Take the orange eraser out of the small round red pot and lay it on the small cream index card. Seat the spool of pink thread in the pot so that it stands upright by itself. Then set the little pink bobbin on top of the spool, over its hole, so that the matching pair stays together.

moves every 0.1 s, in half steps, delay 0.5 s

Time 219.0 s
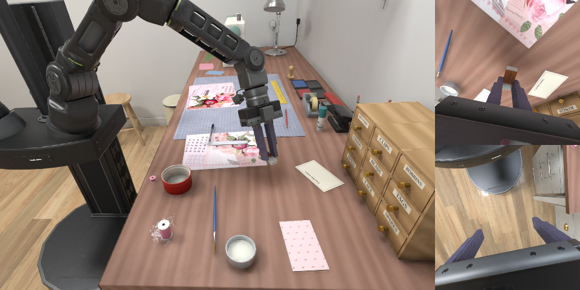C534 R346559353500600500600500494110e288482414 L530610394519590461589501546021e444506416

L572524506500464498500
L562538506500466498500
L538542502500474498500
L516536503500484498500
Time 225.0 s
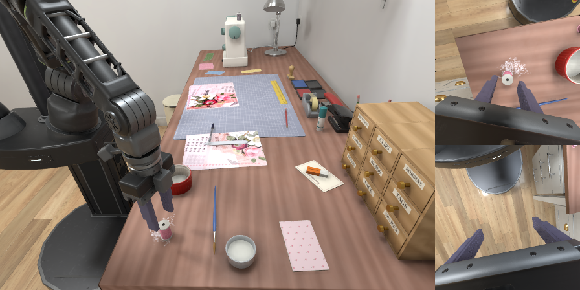C534 R346559353500600500600500494110e289482414 L457614348500600500544500590046e405494389

L500516502500500500460
L500508500498500500460
hold
L498498502500500500461
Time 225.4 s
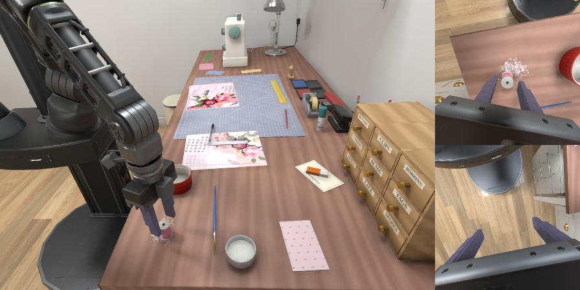C534 R346559353500600500600500494110e289482414 L457620348500600500544500590046e406496386

hold
hold
hold
hold
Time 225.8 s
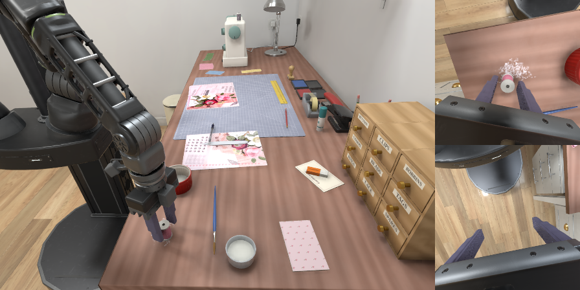C534 R346559353500600500600500494110e289482414 L458624347500600500544500590039e407498384

hold
L498482502
L497464504
L498444510
L500430522
L500436549e492460560
